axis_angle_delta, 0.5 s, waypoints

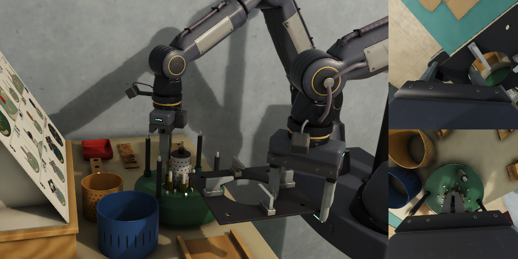R 502 -114 124, 0 1 -100, -50 -87 -1, 7. L 358 253 181, -1 0 -100, 72 -69 0, 75. Base. Camera 720 825 546, -27 -90 -35, -96 27 5

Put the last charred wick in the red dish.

right position: 1.7 -8.3 2.3; rotation: -0.06 -1.00 0.01 6.5; gripper: 0.0
left position: 0.0 0.0 0.1; rotation: -0.66 -0.75 -0.02 0.6; gripper: 6.5
base: 0.0 0.0 0.0
